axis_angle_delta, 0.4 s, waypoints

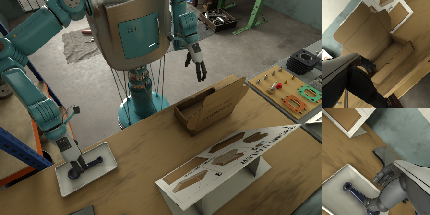R 525 -443 81, -1 0 -100, 100 4 0, 45, tips 15 17 124, 21 77 125, 4 78 125. L 381 150 131, 0 0 -100, -100 0 0, 96, tips 15 12 123, 21 -106 124, 4 -106 125. Base. Camera 894 -293 722, -54 28 -80, 48 87 -3

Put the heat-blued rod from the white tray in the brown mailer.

right position: 0.6 -1.9 -1.4; rotation: -0.22 -0.39 0.89 1.1; gripper: 4.6; thumb: 0.0 -0.1 0.0; index: 0.0 0.0 0.0; middle: 0.0 0.0 0.0
left position: 0.0 0.0 0.0
base: 0.1 0.0 0.0
